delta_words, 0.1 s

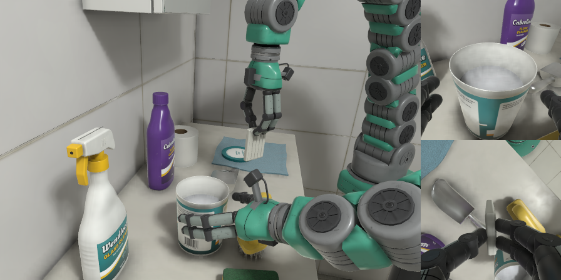R 117 233 652, 0 100 0, 56 0 -83, 6, tips 0 -12 145, 12 11 147, -12 11 146. L 26 345 487, -64 36 68, 72 -1 69, 118, tips 0 68 146, 12 -68 147, -12 -66 147. Camera 442, 2 38 92, 100 -5 0

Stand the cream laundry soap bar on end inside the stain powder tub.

R right 0 tipaway 0 close 6t500514494i500488495m500489496 L left 19 down 18 away 19 tipaway 0 close 3t500498500i500503501m500502501
